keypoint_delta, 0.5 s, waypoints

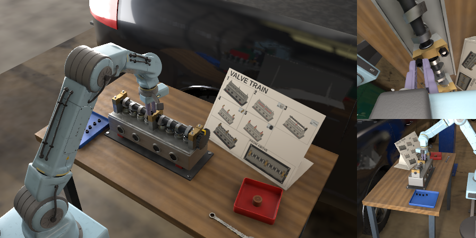R -108 835 1044, 0 100 0, 77 0 64, 12. Base. Camera 1030, 0 64 77, 100 0 0

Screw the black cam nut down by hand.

R499501506506500529494500472 B500501500
